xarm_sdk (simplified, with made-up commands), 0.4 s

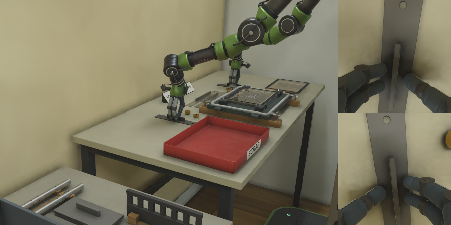R 595 -346 22, 0 11 -99, 0 99 11, 22, tips 0 -20 145, 12 19 146, -12 19 147. L 594 334 22, 0 11 -99, 0 -99 -11, 21, tips 0 20 145, 12 -19 146, -12 -19 146. Base. Camera -195 1729 578, 48 -81 -32, -86 -51 2
right.set_servo_cartesian([595.1, -346.4, 22.4, 173.7, 0.0, 180.0])
right.set_gripper_position(147)
right.move_thumb(0.0, -19.9, 145.1)
right.move_index(11.5, 18.9, 146.4)
right.move_middle(-11.5, 18.9, 146.7)
left.set_servo_cartesian([594.1, 334.2, 21.6, -173.7, 0.0, -0.1])
left.set_gripper_position(145)
left.move_thumb(0.0, 19.8, 144.9)
left.move_index(11.5, -18.7, 146.2)
left.move_middle(-11.5, -18.8, 146.1)
base.move(0.0, 0.0, 0.0)

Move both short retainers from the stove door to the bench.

right.set_servo_cartesian([594.4, -346.8, 30.9, 173.7, 0.0, 180.0])
right.move_thumb(0.0, -20.0, 144.8)
right.move_index(11.5, 19.0, 146.4)
right.move_middle(-11.5, 19.0, 146.7)
left.set_servo_cartesian([593.5, 333.5, 29.1, -173.6, 0.0, -0.1])
left.set_gripper_position(163)
left.move_thumb(0.0, 22.9, 146.9)
left.move_index(11.5, -18.9, 146.2)
left.move_middle(-11.5, -19.0, 146.0)
base.move(0.2, -0.1, 0.0)
